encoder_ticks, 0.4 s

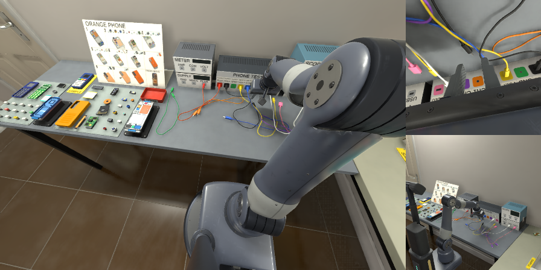R joints 5 21 91 4 43 -10, 557 -32 895, 42 1 -91, -3 100 0, 29. Torso joints 343. Base. Camera 10 162 1355, 53 7 -84, 13 -99 0
2106,2286,3080,2098,2542,1939,29,343,0,0,2048

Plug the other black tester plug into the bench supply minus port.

2125,2281,3089,2112,2541,1907,29,343,0,0,2048
